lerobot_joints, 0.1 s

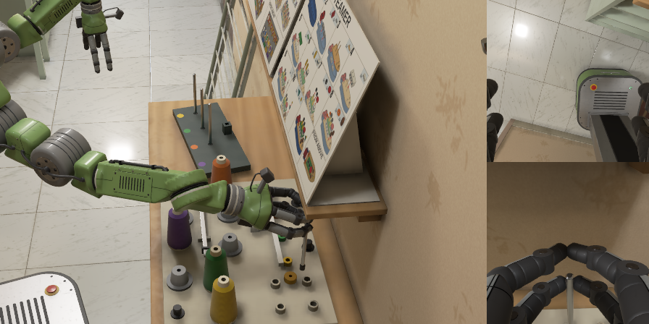R joints 49 12 59 31 59 -52 56, 645 -649 215, 90 -27 -34, -28 -96 0, 0, tips 18 -7 146, 18 7 146, -18 11 147, -18 -8 147. L joints 18 -33 95 55 70 -160 142, 427 308 128, 0 0 -100, 0 -100 0, 126, tips 18 74 147, 18 -74 147, -18 -74 147, -18 74 147. Torso joints 735. Base. Camera 123 -1537 1144, 31 73 -61, 92 -38 1
{"right_j1.pos": 48.7, "right_j2.pos": 11.6, "right_j3.pos": 58.9, "right_j4.pos": 31.4, "right_j5.pos": 59.0, "right_j6.pos": -52.2, "right_j7.pos": 55.9, "right_grip.pos": 0, "right_thumb_x.pos": 18.4, "right_thumb_y.pos": -6.8, "right_thumb_z.pos": 145.8, "right_index_x.pos": 18.4, "right_index_y.pos": 6.6, "right_index_z.pos": 145.5, "right_middle_x.pos": -18.4, "right_middle_y.pos": 11.1, "right_middle_z.pos": 146.8, "right_ring_x.pos": -18.4, "right_ring_y.pos": -8.2, "right_ring_z.pos": 147.1, "left_j1.pos": 17.9, "left_j2.pos": -32.9, "left_j3.pos": 94.9, "left_j4.pos": 54.9, "left_j5.pos": 70.2, "left_j6.pos": -159.6, "left_j7.pos": 142.3, "left_grip.pos": 100, "left_thumb_x.pos": 18.4, "left_thumb_y.pos": 74.0, "left_thumb_z.pos": 146.6, "left_index_x.pos": 18.4, "left_index_y.pos": -74.1, "left_index_z.pos": 146.5, "left_middle_x.pos": -18.4, "left_middle_y.pos": -74.1, "left_middle_z.pos": 146.5, "left_ring_x.pos": -18.4, "left_ring_y.pos": 74.1, "left_ring_z.pos": 146.5, "t1.pos": 735.2, "forward.pos": 0.0, "left.pos": 0.0, "turn_left.pos": 0.0}

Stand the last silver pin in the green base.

{"right_j1.pos": 42.9, "right_j2.pos": 1.2, "right_j3.pos": 67.4, "right_j4.pos": 35.7, "right_j5.pos": 50.6, "right_j6.pos": -49.8, "right_j7.pos": 64.1, "right_grip.pos": 0, "right_thumb_x.pos": 18.4, "right_thumb_y.pos": -5.0, "right_thumb_z.pos": 144.9, "right_index_x.pos": 18.4, "right_index_y.pos": 3.8, "right_index_z.pos": 144.6, "right_middle_x.pos": -18.4, "right_middle_y.pos": 4.7, "right_middle_z.pos": 144.4, "right_ring_x.pos": -18.4, "right_ring_y.pos": -1.6, "right_ring_z.pos": 144.6, "left_j1.pos": 17.9, "left_j2.pos": -33.0, "left_j3.pos": 95.0, "left_j4.pos": 55.0, "left_j5.pos": 70.2, "left_j6.pos": -159.6, "left_j7.pos": 142.3, "left_grip.pos": 100, "left_thumb_x.pos": 18.4, "left_thumb_y.pos": 74.0, "left_thumb_z.pos": 146.6, "left_index_x.pos": 18.4, "left_index_y.pos": -74.1, "left_index_z.pos": 146.5, "left_middle_x.pos": -18.4, "left_middle_y.pos": -74.1, "left_middle_z.pos": 146.5, "left_ring_x.pos": -18.4, "left_ring_y.pos": 74.1, "left_ring_z.pos": 146.5, "t1.pos": 735.3, "forward.pos": -0.1, "left.pos": -0.1, "turn_left.pos": 0.0}
